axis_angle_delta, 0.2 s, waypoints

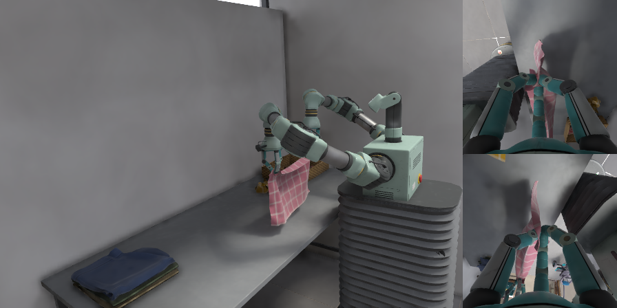R 409 -19 1104, 0 14 -99, -98 22 4, 0, tips 0 -5 147, 10 3 149, 3 5 143. L 410 325 1080, 0 0 -100, 91 42 0, 1, tips 0 4 146, 8 -8 146, -7 -7 146. Base. Camera -325 1475 1492, 62 -75 -24, -78 -62 -8

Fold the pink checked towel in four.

right position: -0.4 0.5 -0.3; rotation: -0.06 0.11 -0.99 6.0; gripper: 5.6; thumb: 0.0 3.6 -2.9; index: -4.4 -2.2 -4.6; middle: 3.0 -2.3 -3.6
left position: -0.4 0.7 -0.4; rotation: 0.09 -0.02 1.00 4.5; gripper: 4.6; thumb: 0.0 -3.3 -2.6; index: -3.6 2.4 -3.7; middle: 3.5 2.3 -3.7
base: 0.0 0.0 0.0
